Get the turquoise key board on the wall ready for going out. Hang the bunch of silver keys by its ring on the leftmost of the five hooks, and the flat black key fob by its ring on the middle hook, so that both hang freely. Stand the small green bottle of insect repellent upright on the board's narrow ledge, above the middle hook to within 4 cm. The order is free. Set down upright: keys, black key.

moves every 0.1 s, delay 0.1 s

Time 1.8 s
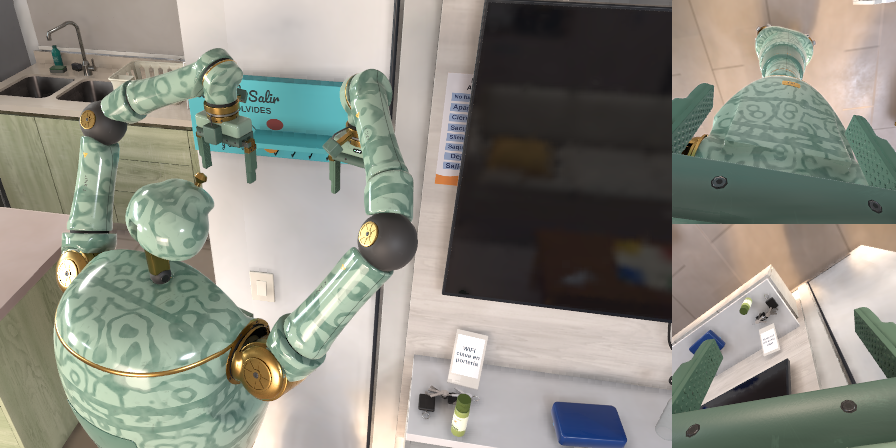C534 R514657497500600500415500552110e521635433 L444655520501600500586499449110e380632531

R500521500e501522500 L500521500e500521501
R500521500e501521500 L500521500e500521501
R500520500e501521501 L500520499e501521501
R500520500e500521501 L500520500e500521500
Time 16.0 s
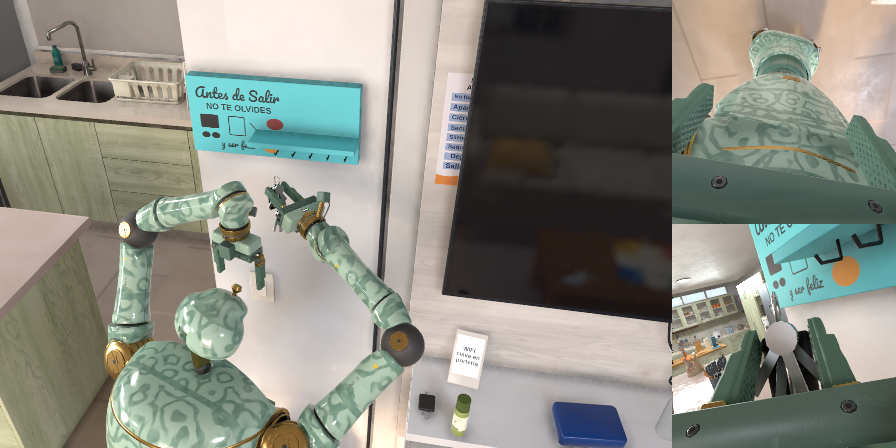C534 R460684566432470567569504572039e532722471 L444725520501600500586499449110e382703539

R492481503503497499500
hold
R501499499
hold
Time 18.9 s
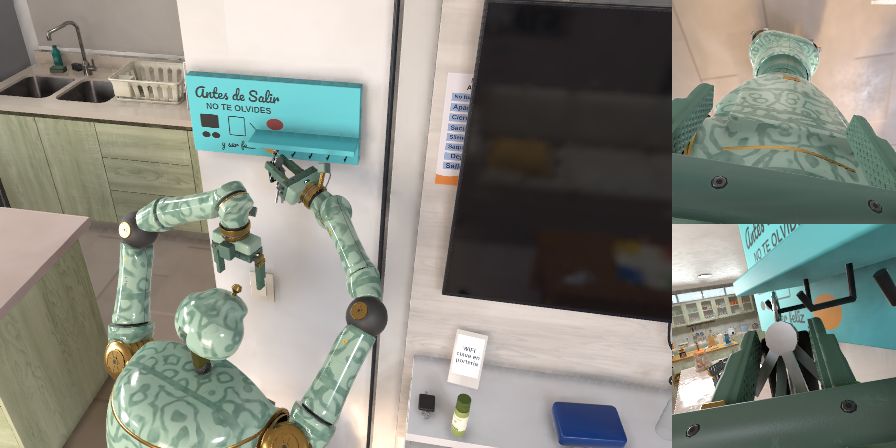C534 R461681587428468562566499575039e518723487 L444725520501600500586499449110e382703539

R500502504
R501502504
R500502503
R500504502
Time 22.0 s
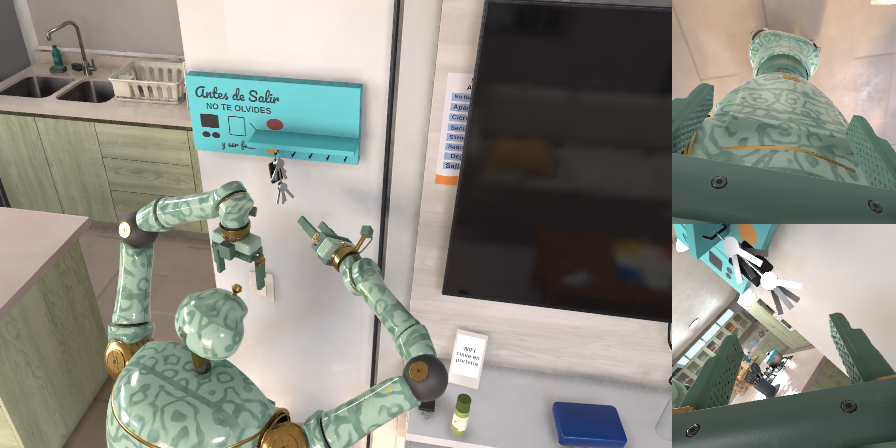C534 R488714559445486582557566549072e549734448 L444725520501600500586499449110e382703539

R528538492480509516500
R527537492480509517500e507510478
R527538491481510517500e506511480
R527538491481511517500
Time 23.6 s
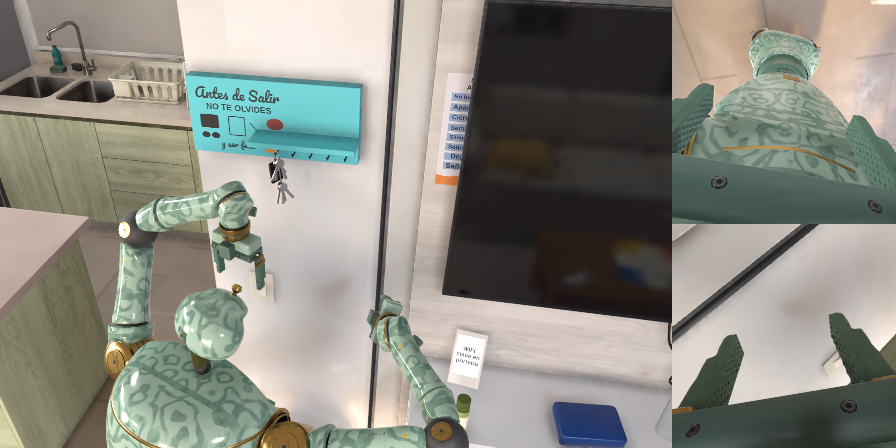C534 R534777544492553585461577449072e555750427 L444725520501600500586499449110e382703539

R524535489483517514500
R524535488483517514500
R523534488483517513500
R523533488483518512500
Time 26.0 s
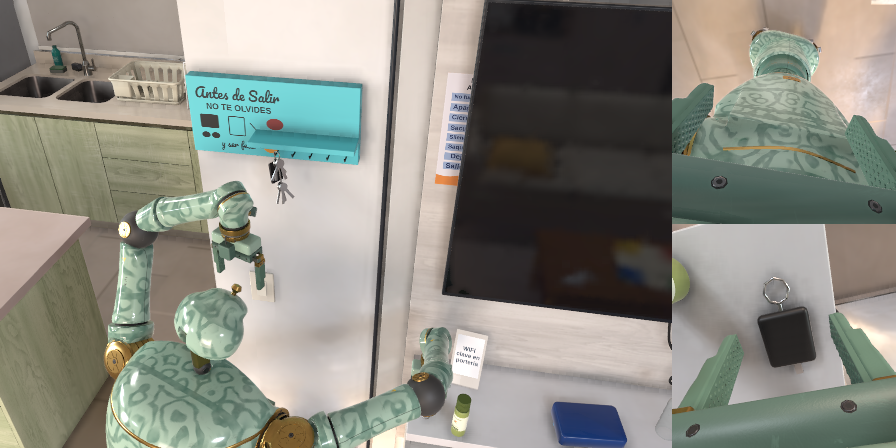C534 R569848528498599490402500518072e552767469 L444725520501600500586499449110e382703539

R500514501
R500507500
hold
hold
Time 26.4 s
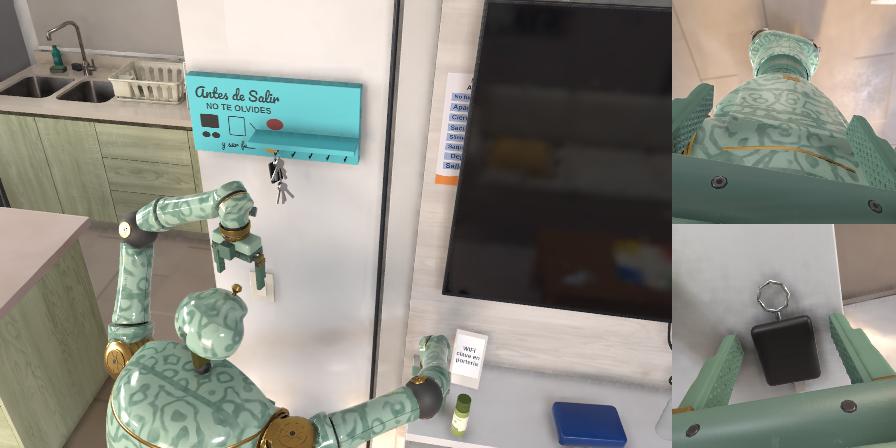C534 R569853528498599490402500518072e551769470 L444725520501600500586499449110e382703539

R500499499500500500469
hold
hold
hold
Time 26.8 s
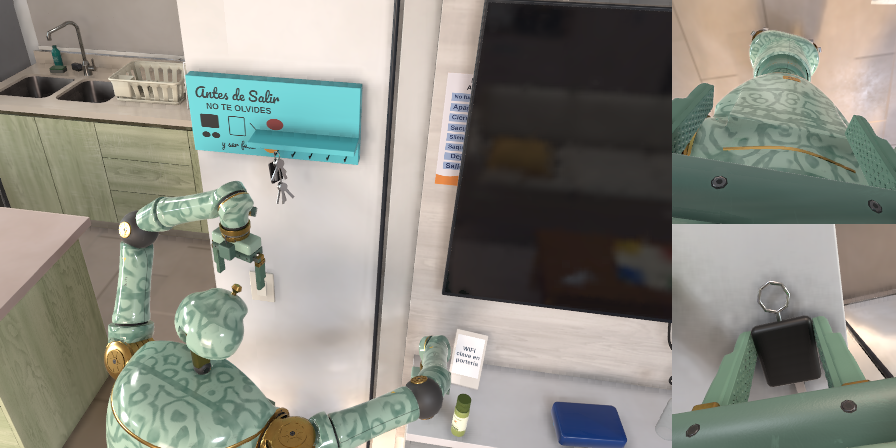C534 R569853528498599490402500518047e551769470 L444725520501600500586499449110e382703539

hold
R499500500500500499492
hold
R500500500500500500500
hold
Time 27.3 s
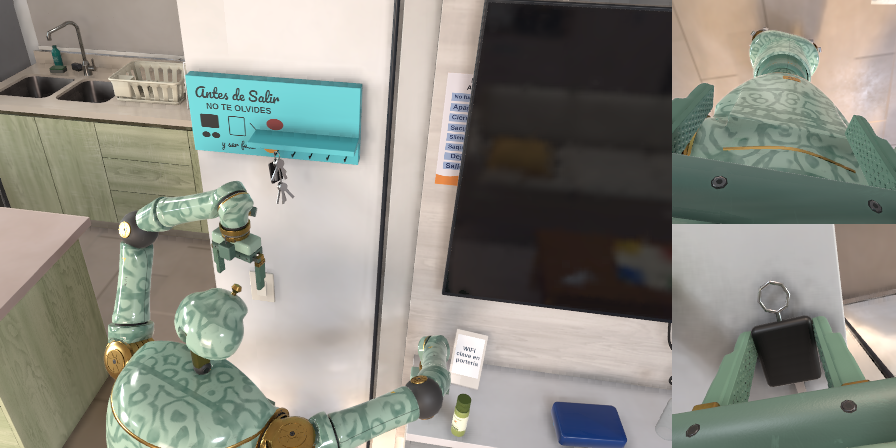C534 R569853528498599490402500518047e551769470 L444725520501600500586499449110e382703539

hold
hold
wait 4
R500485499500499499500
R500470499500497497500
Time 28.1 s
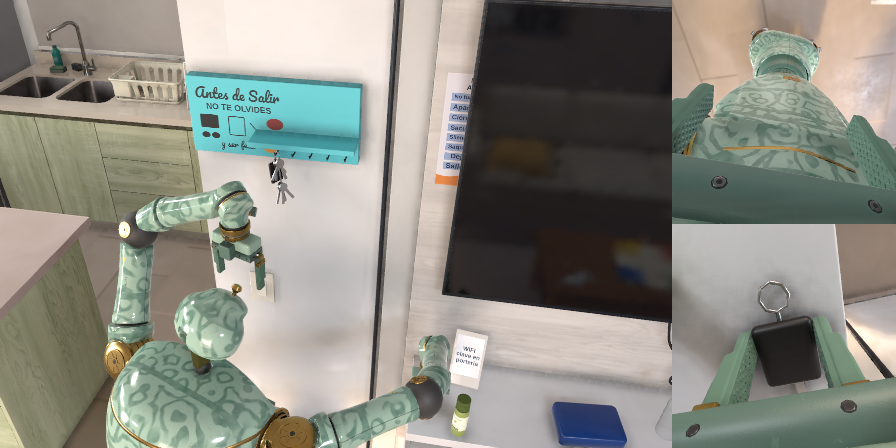C534 R569852528499599490401501517047e552768469 L444725520501600500586499449110e382703539

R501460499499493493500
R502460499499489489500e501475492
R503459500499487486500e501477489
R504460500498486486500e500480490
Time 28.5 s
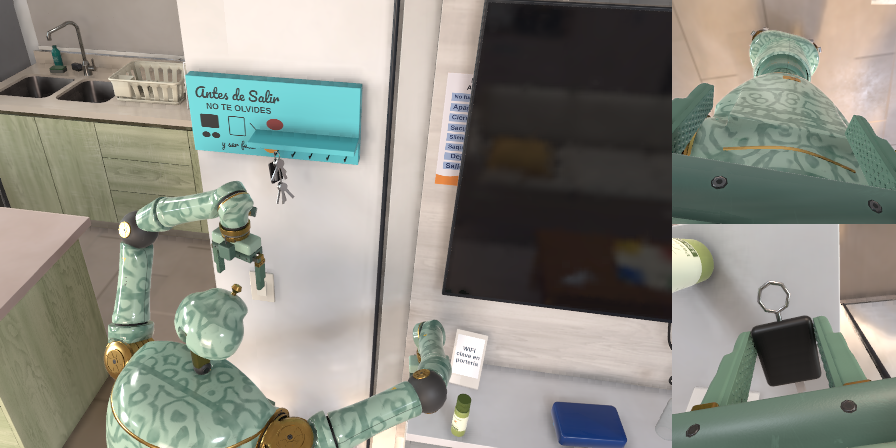C534 R570835528514599490401515503048e552758465 L444725520501600500586499449110e382703539

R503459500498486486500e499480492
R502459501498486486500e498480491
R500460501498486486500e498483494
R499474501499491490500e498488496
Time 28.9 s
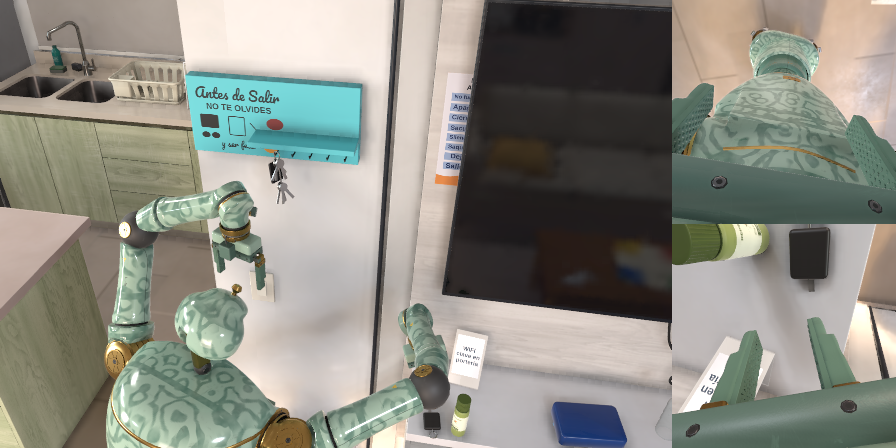C534 R571818528535593493407534483039e552750462 L444725520501600500586499449110e382703539

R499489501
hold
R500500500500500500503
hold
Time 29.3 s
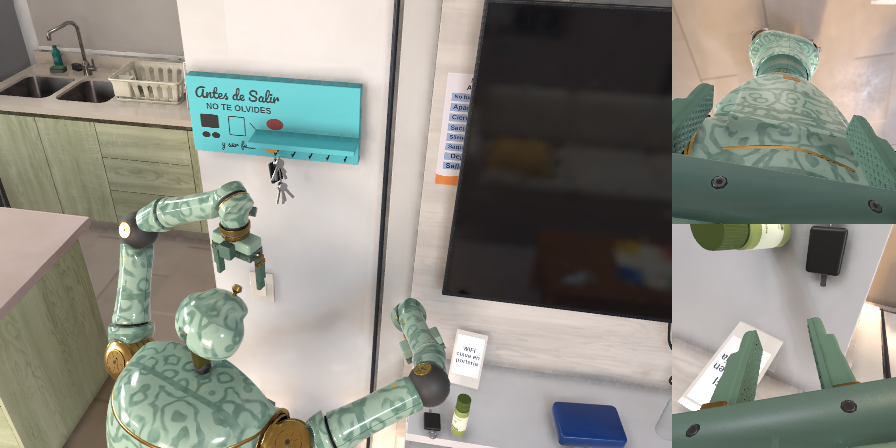C534 R571816529539592494409537480042e552748461 L444725520501600500586499449110e382703539

hold
R500510495498505505524
R500522491495509510500
R500528490494511513500
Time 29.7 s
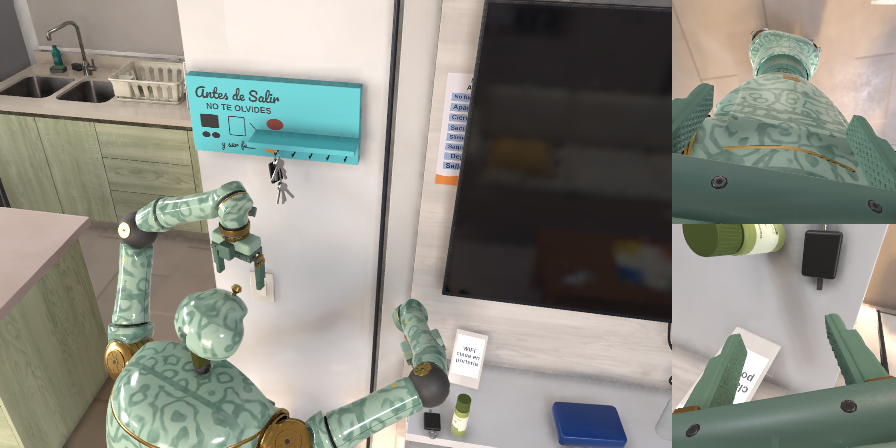C534 R571820527532594489406531485066e552751462 L444725520501600500586499449110e382703539

R500527490494511513500
R500527490494512513500
R499527490494512513500
R499527490494511513500
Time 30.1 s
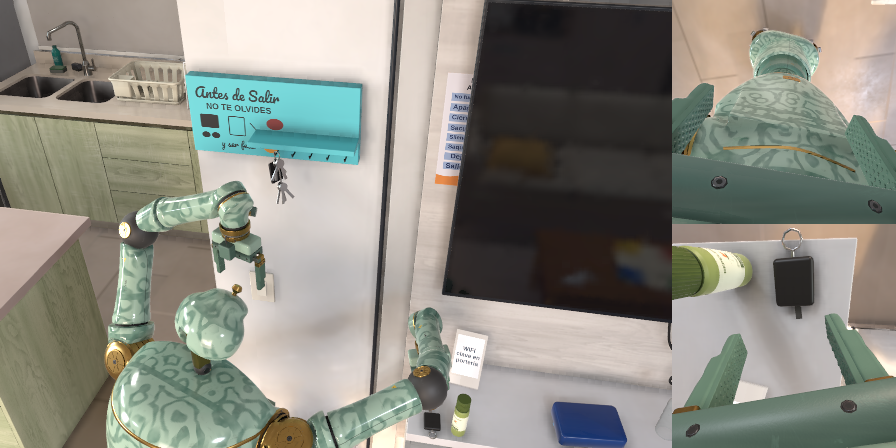C534 R571832523511597477401511499066e552759467 L444725520501600500586499449110e382703539

R500526490495510511500
R501525490497507507500
R502523491499504503500
R502514495500501501500
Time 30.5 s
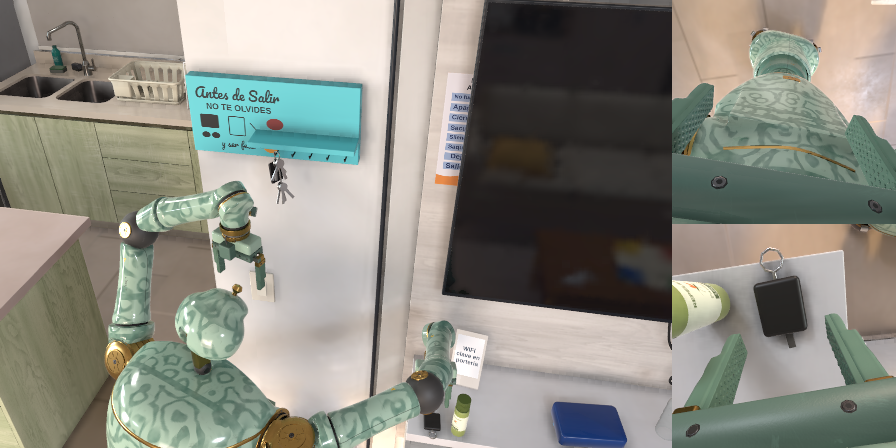C534 R571842519497596471400500510066e552766469 L444725520501600500586499449110e382703539

hold
R500499500
hold
R500500498499500500500
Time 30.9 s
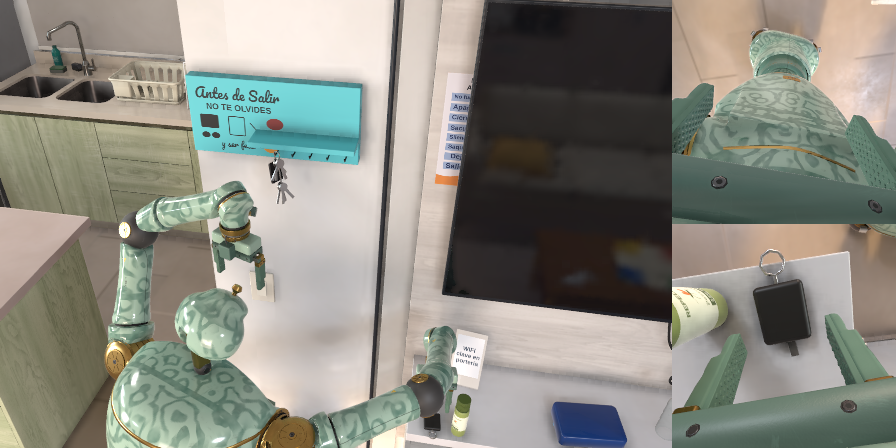C534 R572843519497596471400500510066e552767469 L444725520501600500586499449110e382703539

R499505494497500500500
R498511489495500501500
R498516490495500501500
R499518495496501500500
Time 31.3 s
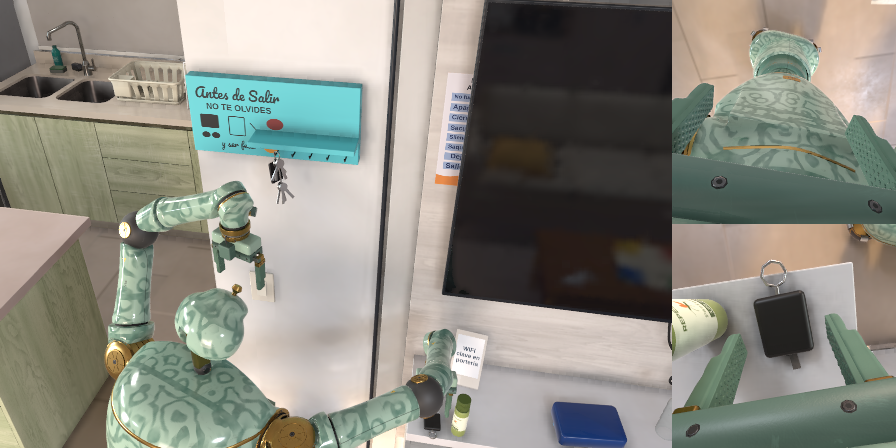C534 R571848515496594466400500510066e551769470 L444725520501600500586499449110e382703539

R499515499
R499510500
R500505500
hold
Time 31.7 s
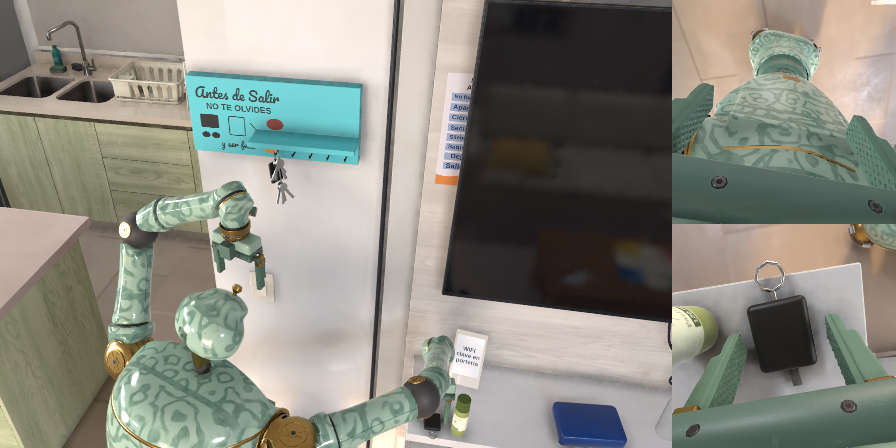C534 R571852515496593464401500511066e550772472 L444725520501600500586499449110e382703539

hold
hold
R500499500500500500473
hold
hold
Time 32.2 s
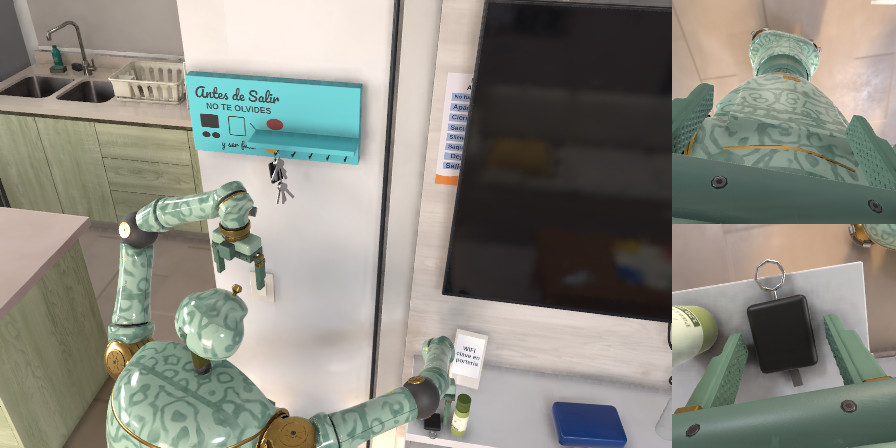C534 R571852515496593464401500511047e550772472 L444725520501600500586499449110e382703539

hold
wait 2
R499483499500500500490
R499466500
R500451502
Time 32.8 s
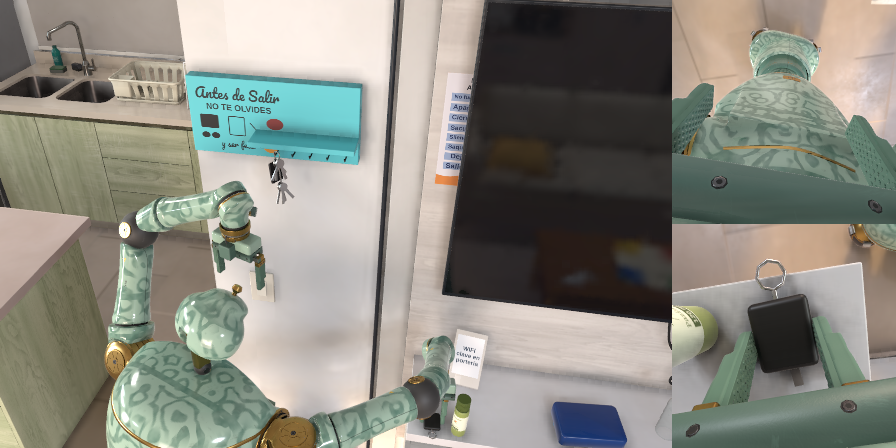C534 R571848515497593464401500511047e551768471 L444725520501600500586499449110e382703539

R500447505501499500500
R501452507504493499500
R502462507507487498500
R503470506509484497500
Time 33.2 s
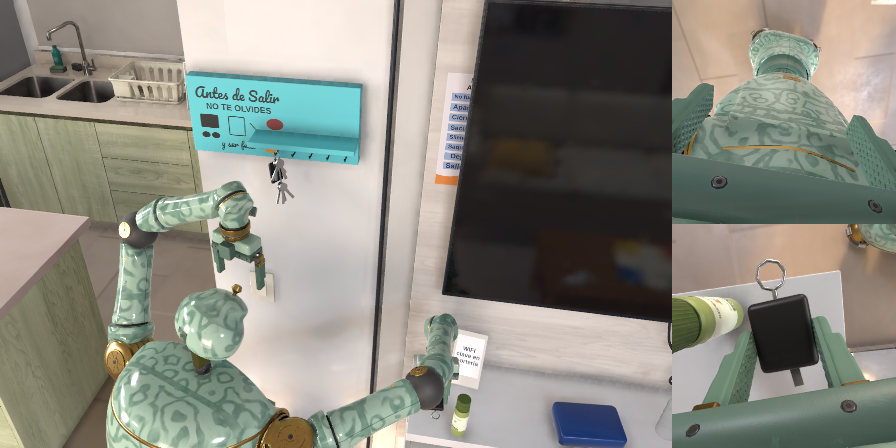C534 R571829518500595468400501504047e552757467 L444725520501600500586499449110e382703539

R502474506510483497500
R500476506510483497500
R498476507510483496500
R496476507509483496500
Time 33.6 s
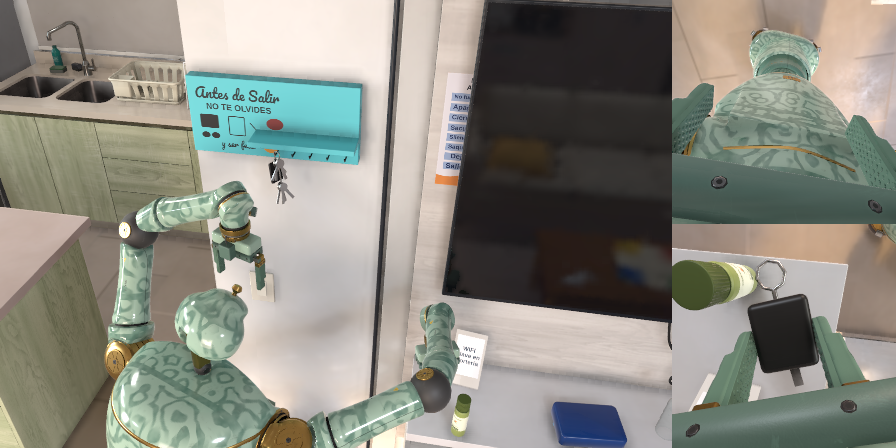C534 R572818520510598483402506480047e553751458 L444725520501600500586499449110e382703539

R495476507509483496500
R493477508509484496500
R492478508509484495500
R491478508509483494500e500490484
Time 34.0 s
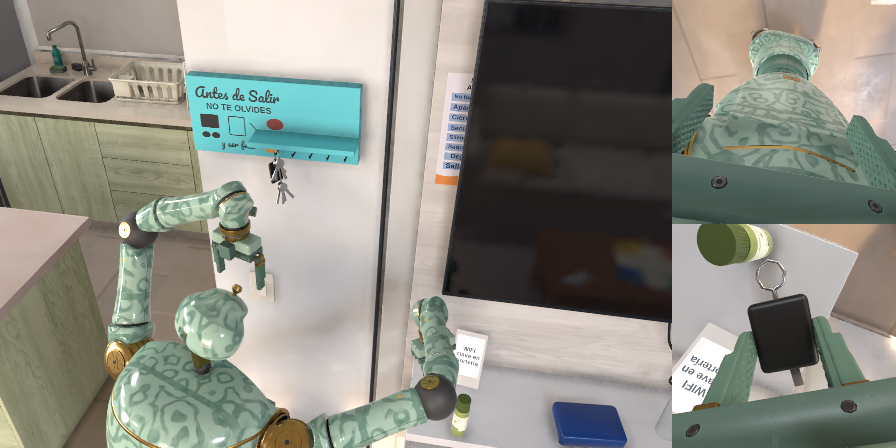C534 R570808524518598500410516459047e554748451 L444725520501600500586499449110e382703539

R489478507508483494500e500492484
R488479507508483494500e500494486
R487480508508483494500e501498486
R487480508508484493500e501499487
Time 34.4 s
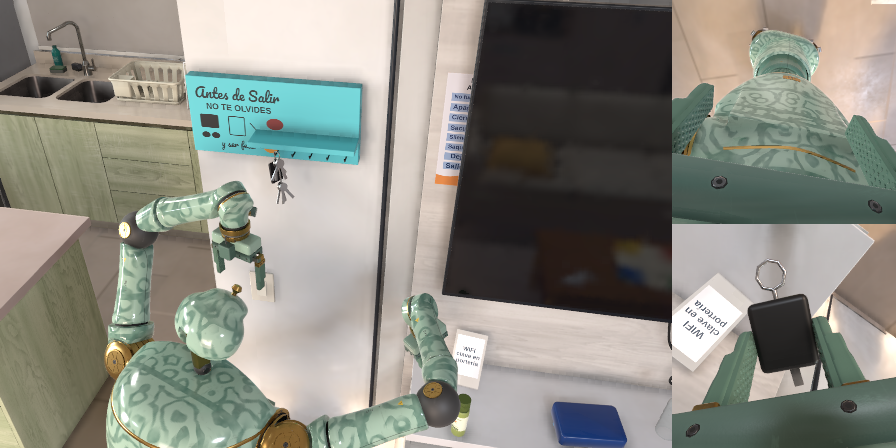C534 R565800527525595517425530441047e554745445 L444725520501600500586499449110e382703539

R486481508508484492500e500497487
R485480508507484492500e500498490
R484480508507484492500e500498490
R484479508508484492500
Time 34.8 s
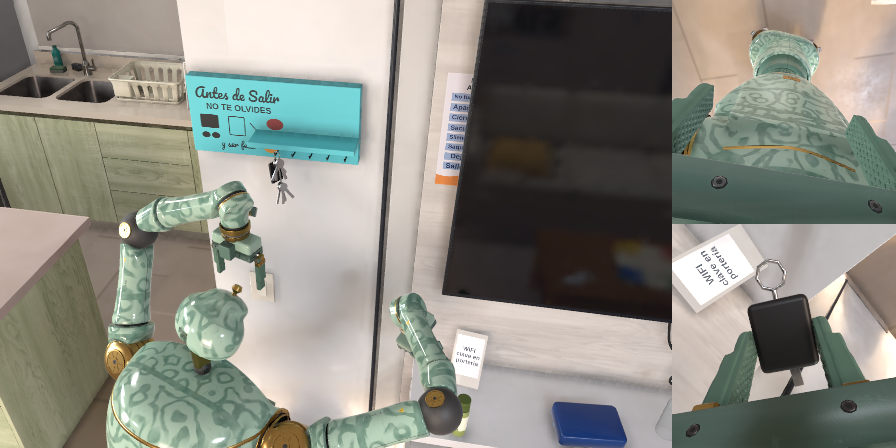C534 R560792530529590533444544430047e554745440 L444725520501600500586499449110e382703539

R484478508508484491500
R484479508507484490500
R484478508508485490500
R483478508508485490500
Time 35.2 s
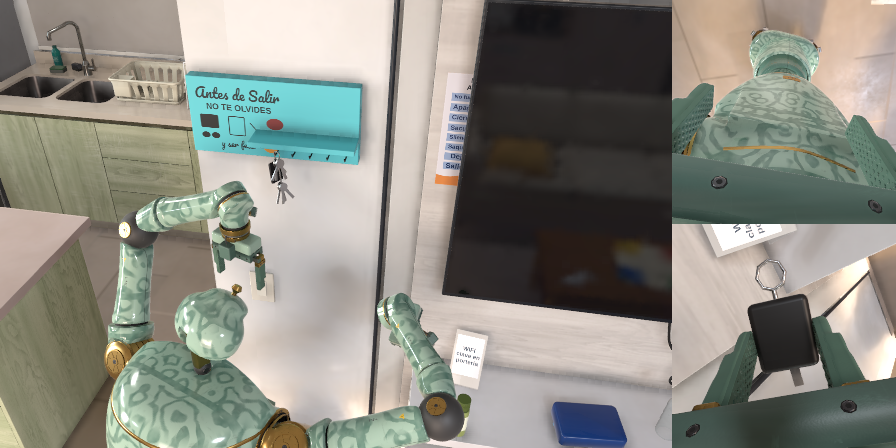C534 R553783534531581550468558425047e554744436 L444725520501600500586499449110e382703539

R483477508508485490500
R483477508507485489500
R482477508508486489500
R482476508508486488500
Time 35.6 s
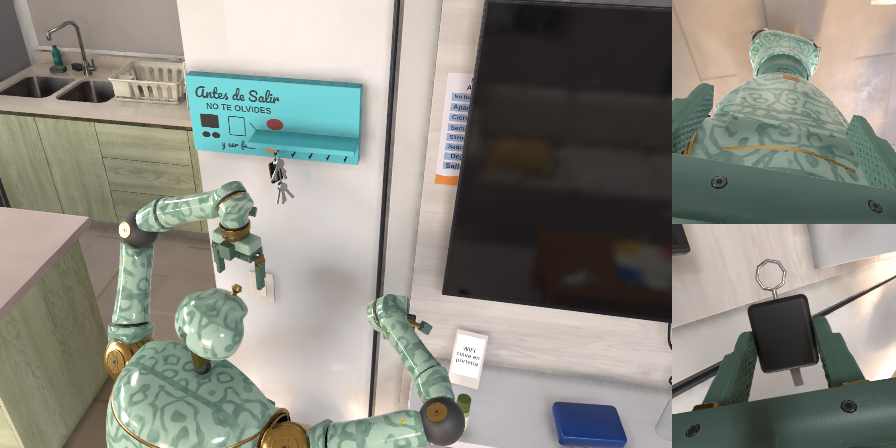C534 R546774538530570565494569428047e554744434 L444725520501600500586499449110e382703539

R481476508508486488500e498496496
R481475508508486488500e498496497
R481475508508487488500e498496498
R480475508508487487500e499497499
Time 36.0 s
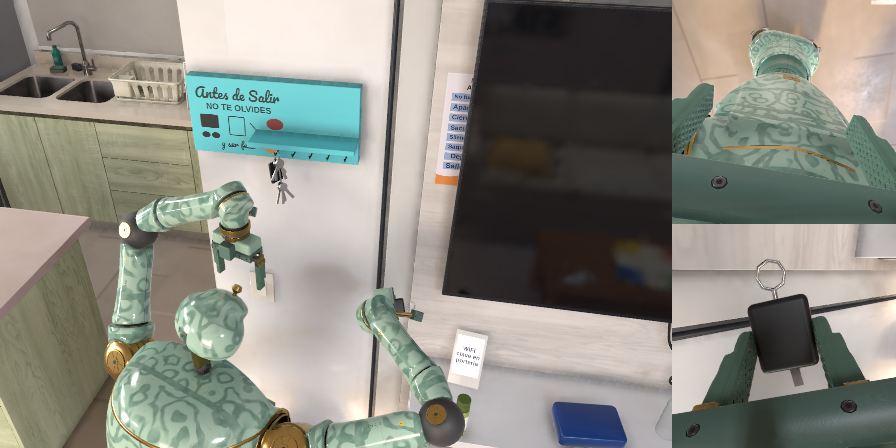C534 R538764541527557578520576438047e553742433 L444725520501600500586499449110e382703539

R480474508508487487500e499497500
R480474508509488487500e498496502
R479474508509488487500e498495501
R478473508509488487500
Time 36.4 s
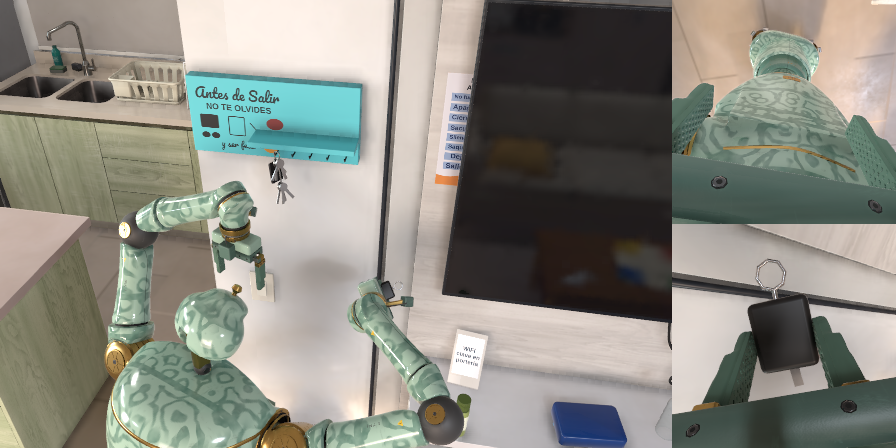C534 R530753545521542588544576453047e553740433 L444725520501600500586499449110e382703539

R478473508509488487500
R478473508509489486500
R478472508509489486500
R477471508510489486500
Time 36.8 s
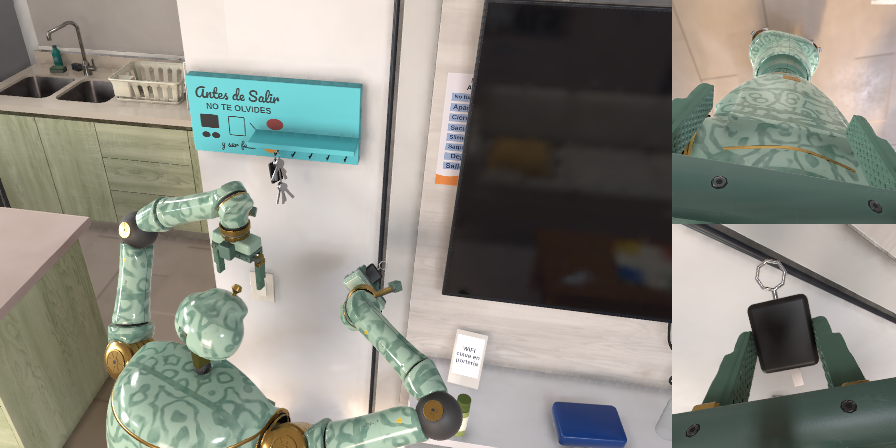C534 R521742548513528595565570471047e552738435 L444725520501600500586499449110e382703539

R477471507510489486500
R476471507510490486500e496492507
R476470507511490486500e496492507
R475470508511490486500e496493510
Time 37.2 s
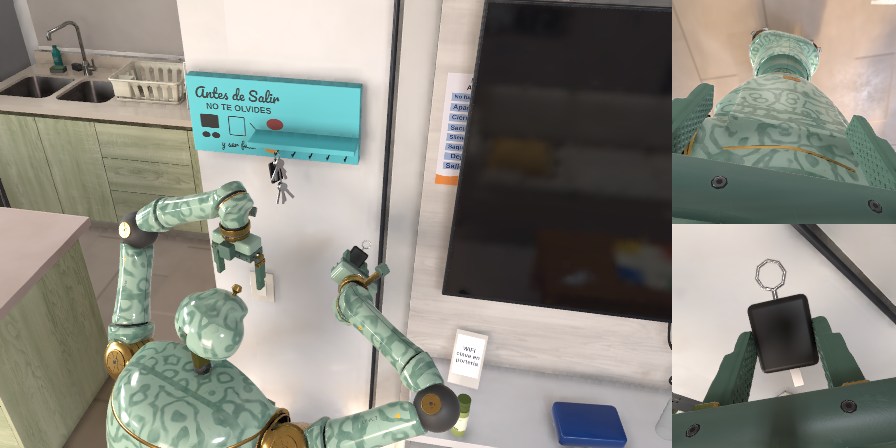C534 R511730552502512599581558491047e550735438 L444725520501600500586499449110e382703539

R475469507511491486500e496493511
R475469507512491487500e496494512
R474468507513491487500e496494513
R474467508513492487500
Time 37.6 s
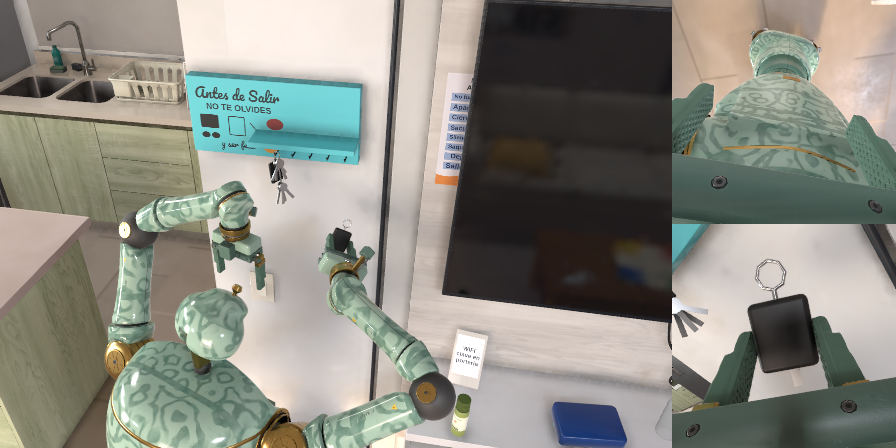C534 R501717555489497599591541511047e549732443 L444725520501600500586499449110e382703539

R474466508513492487500
R474464508514493487500
R475463507515494487500
R477460508516495488500e496504527
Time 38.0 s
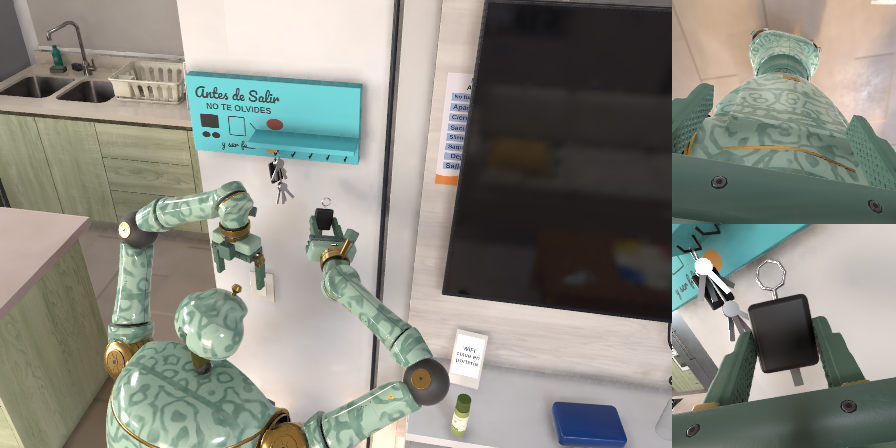C534 R490703559477481595594519527047e546730452 L444725520501600500586499449110e382703539

R479459508516495489500e496510533
R484461509513497494500e495510533
R488466507509498498500e493507529
R493478504505499500500
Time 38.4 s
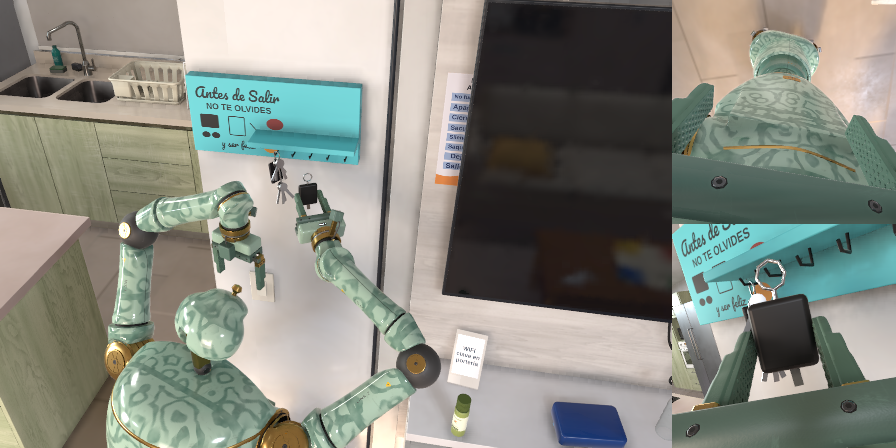C534 R482687563468467589594501534047e543733464 L444725520501600500586499449110e382703539

hold
hold
hold
R501502508e499506509
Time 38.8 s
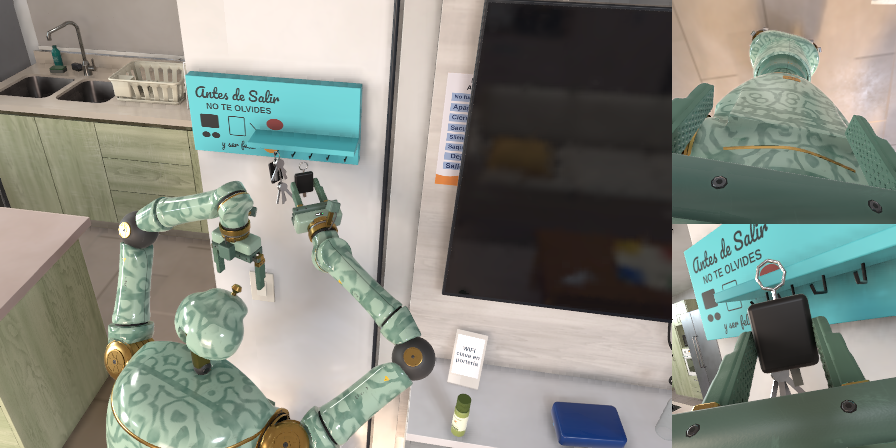C534 R481683563468464588594500535047e543733466 L444725520501600500586499449110e382703539

R502504518e497512519
R503506525e496516524
R504506525501500501500e495516524
R503505521e495515521
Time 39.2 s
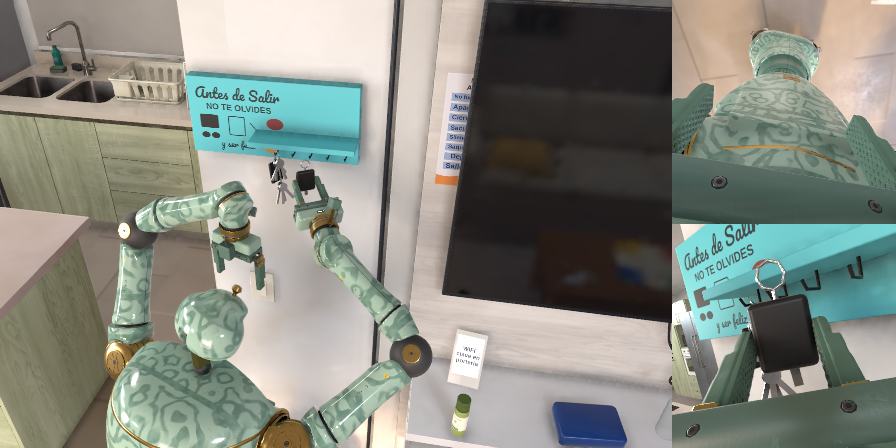C534 R482685571467464588594500535047e541739474 L444725520501600500586499449110e382703539

R502504515e495513518
R501502508e497509511
hold
hold
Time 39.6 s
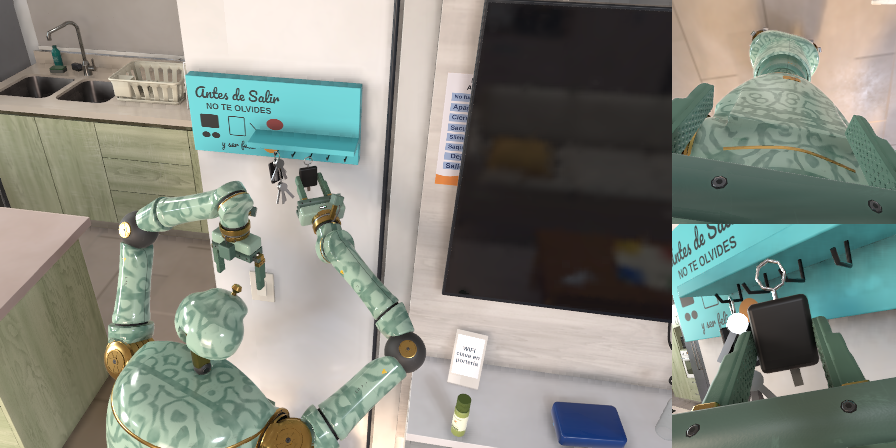C534 R483687577468464587594500535047e540742479 L444725520501600500586499449110e382703539

hold
hold
hold
R500499501
R500499502
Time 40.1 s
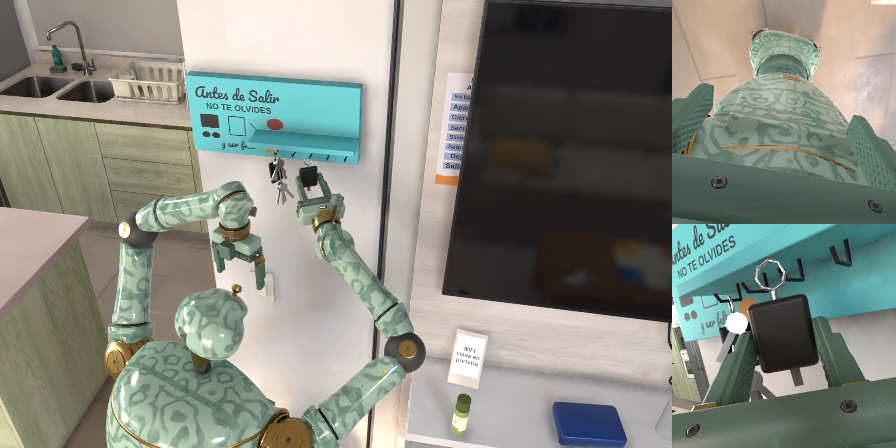C534 R483687577468463587594501535047e540742479 L444725520501600500586499449110e382703539

R500499504
R500499505
R501499505
R501499505
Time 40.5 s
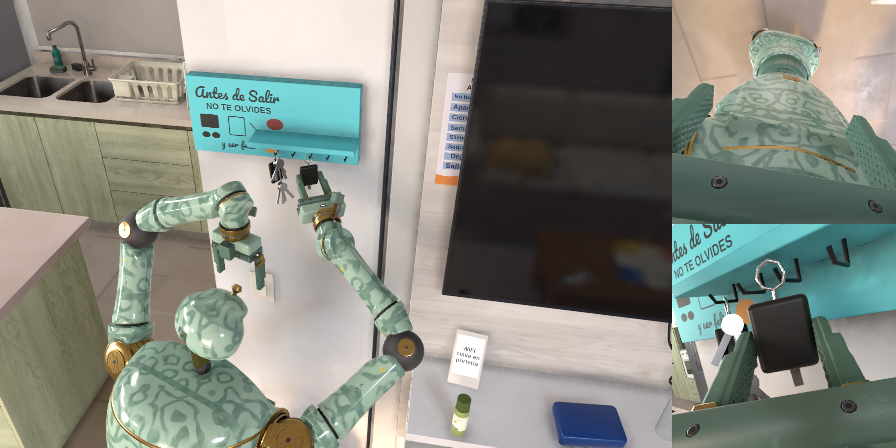C534 R483687579468463587594500535047e539742480 L444725520501600500586499449110e382703539

R501500505
R500500505
R500501505
R500501505
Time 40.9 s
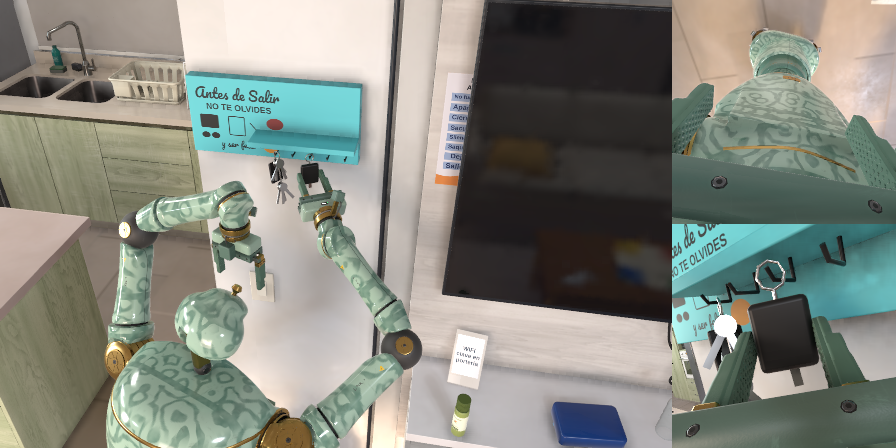C534 R484687581468464587594500535047e538742482 L444725520501600500586499449110e382703539

R501501504
R501502504e498505506
R501502504e499507505
R501502504
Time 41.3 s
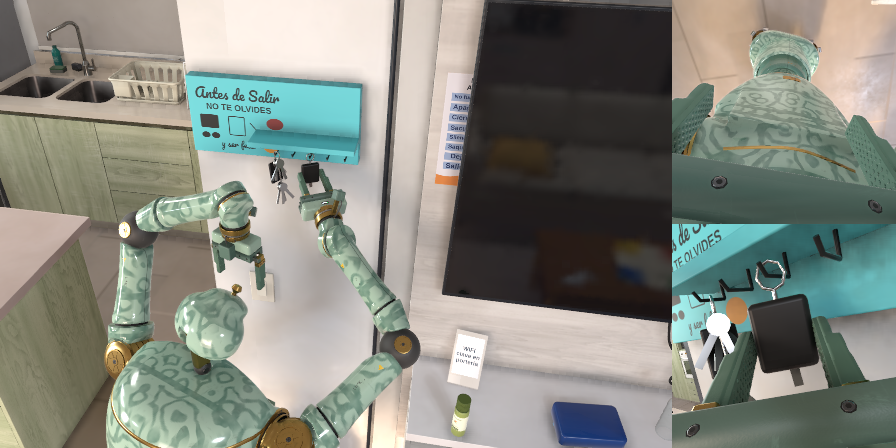C534 R484688583468464587594500535047e538744484 L444725520501600500586499449110e382703539

R500502504
R500504503
R500504501
R500504500
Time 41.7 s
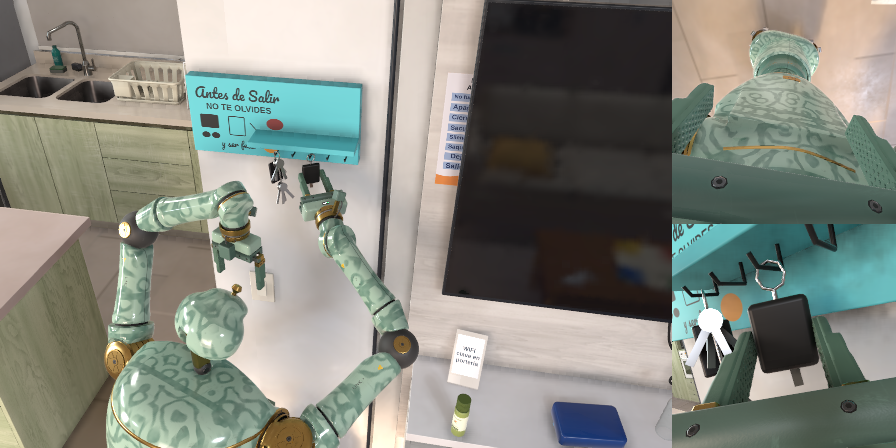C534 R484689584468463587594500535047e537746485 L444725520501600500586499449110e382703539

R500499499
hold
R500499500
R499500500
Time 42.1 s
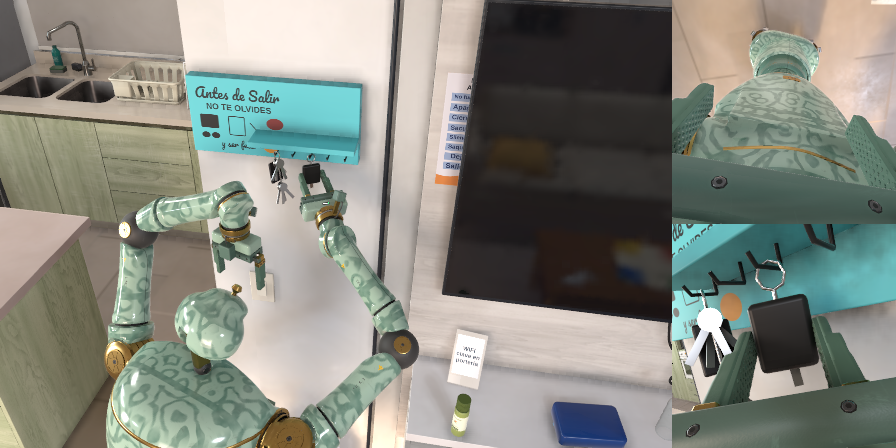C534 R485689585468463587594500535047e537745485 L444725520501600500586499449110e382703539

hold
hold
R500500499500500500519
hold
hold
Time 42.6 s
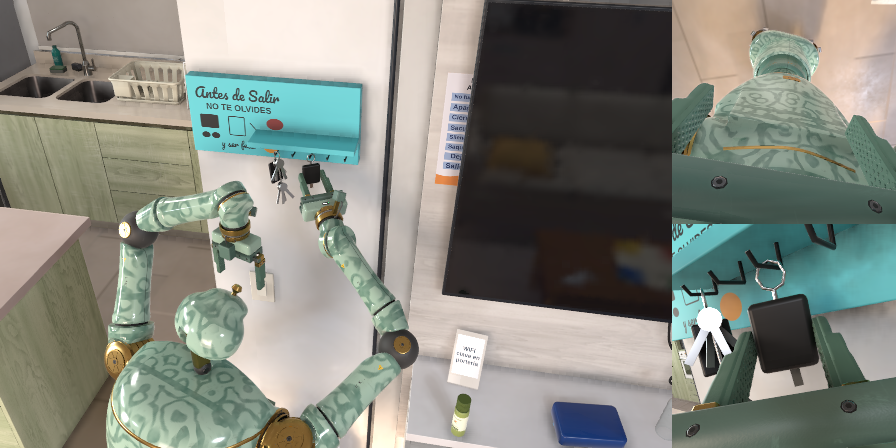C534 R484689585468463587594501535066e537746485 L444725520501600500586499449110e382703539

hold
R499499500
hold
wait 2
R504499486
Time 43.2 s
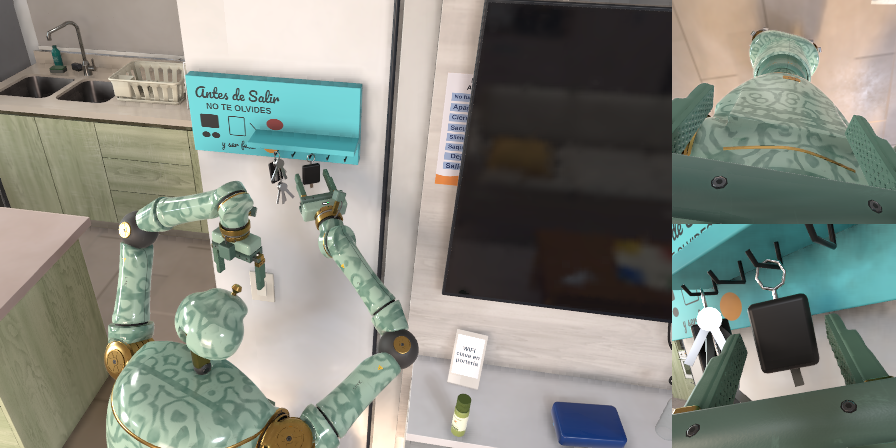C534 R484689585468463587594501535066e537746485 L444725520501600500586499449110e382703539

R509500472
R511504461
R510510459
R510523460497501499500e524511464
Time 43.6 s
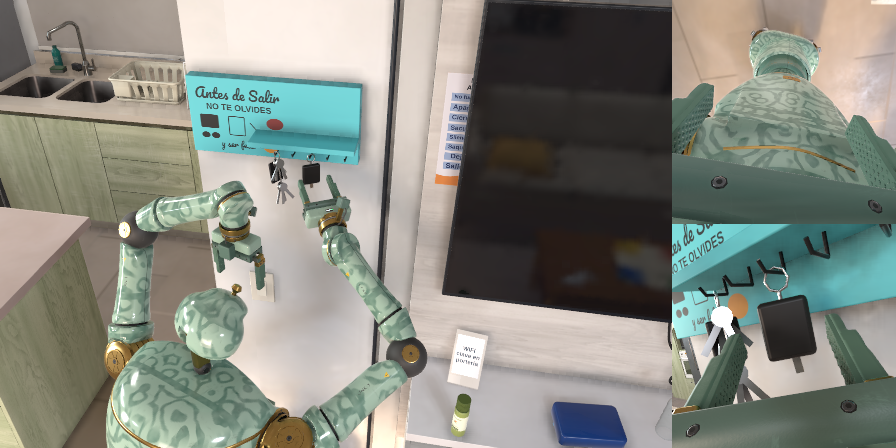C534 R488690573468463587594501535066e545749475 L444725520501600500586499449110e382703539

R513533463495501498500e524511458
R521539466492501497500
R529540470490501497500
R533540472488501497500
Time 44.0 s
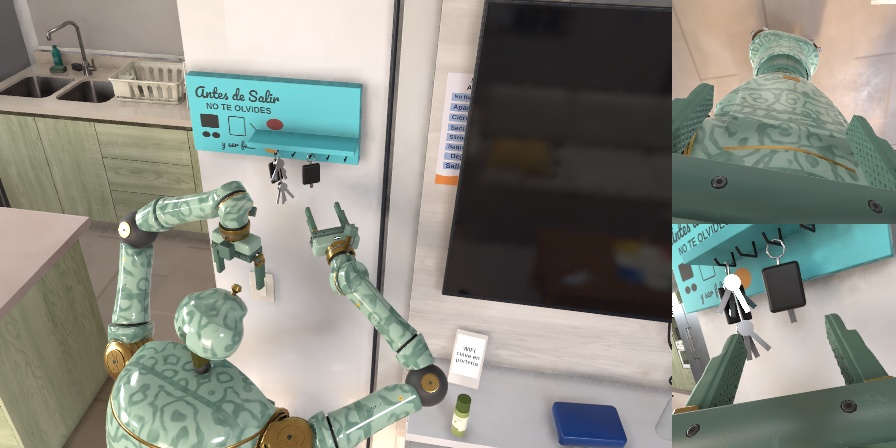C534 R495704558469471591594501533066e554753456 L444725520501600500586499449110e382703539

R533540474487501496500
R534540474487502496500e503495441
R534540473487502496500e500499443
R535540473486502496500
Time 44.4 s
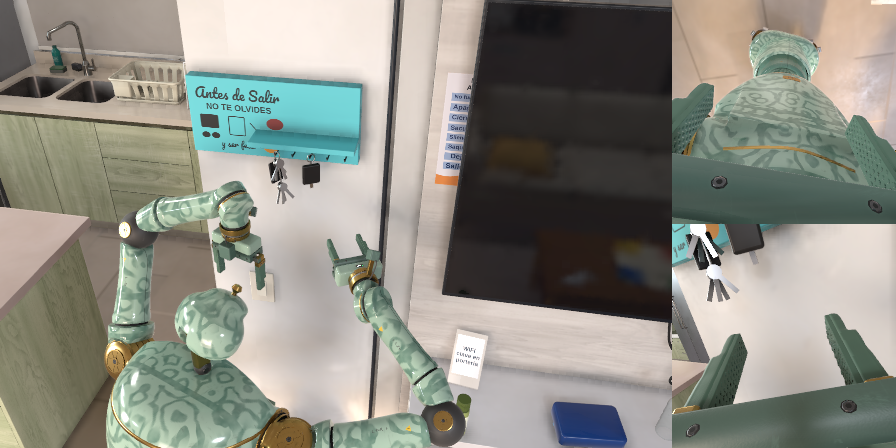C534 R510721547470489595595501530066e557753432 L444725520501600500586499449110e382703539

R534540473486501496500
R533540473487501496500
R533539473489501497500
R534538473491501497500
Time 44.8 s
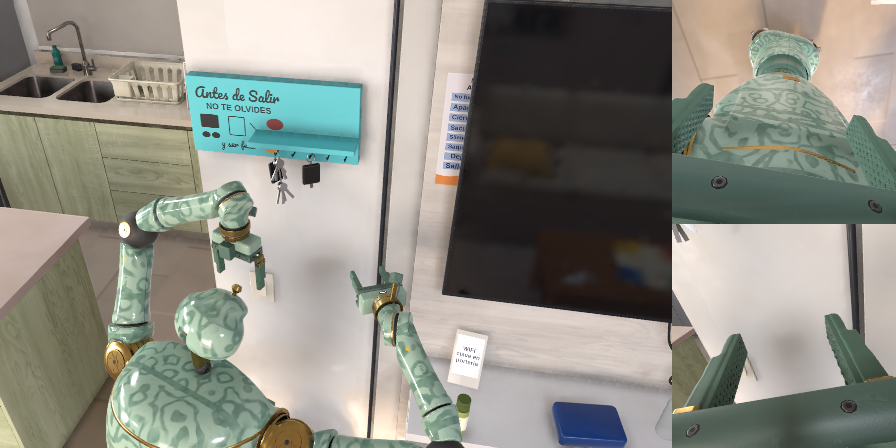C534 R524737535472508596596502528066e555761415 L444725520501600500586499449110e382703539

R534538473492501497500
R534538473493502498500
R535537473495502499500
R535536473498502499500
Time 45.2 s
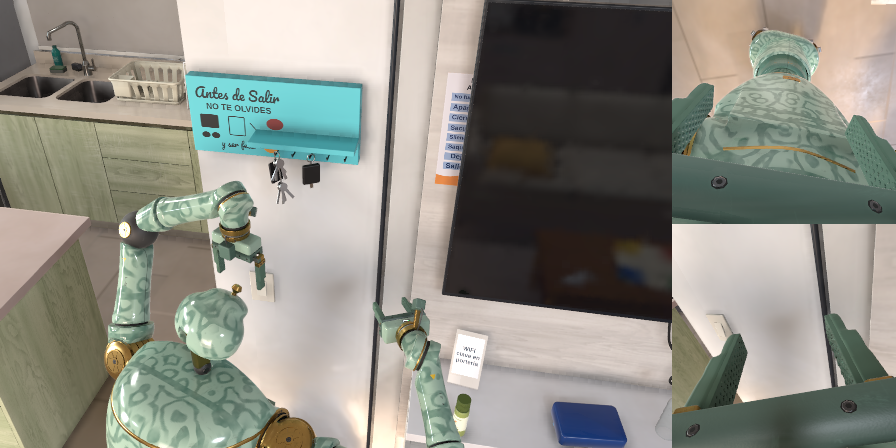C534 R539753524475518595597502525066e550768402 L444725520501600500586499449110e382703539

R535536473
R535536473500502499500e485512475
R535536473501502500500e486514479 Le500500498
R535536473502502500500
